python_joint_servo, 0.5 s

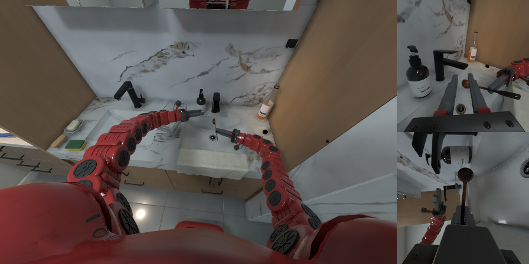R joints 48 16 -16 4 64 -26 -11, 701 -58 77, 39 91 -14, -19 -7 -98, 8. L joints 47 29 -22 -8 92 -20 69, 771 56 161, 49 -84 -21, -82 -53 20, 25. Torso joints 697. Camera 160 8 737, 62 6 -79, 10 -99 0
right.servo_j([0.831, 0.286, -0.281, 0.063, 1.115, -0.458, -0.189])
right.gripper.move(0.008)
left.servo_j([0.817, 0.498, -0.376, -0.135, 1.611, -0.348, 1.202])
left.gripper.move(0.025)
torso.move(0.697)

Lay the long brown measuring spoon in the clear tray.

right.servo_j([0.831, 0.286, -0.280, 0.062, 1.120, -0.458, -0.189])
right.gripper.move(0.000)
left.servo_j([0.594, 0.614, -0.269, -0.181, 1.117, -0.403, 1.239])
left.gripper.move(0.036)
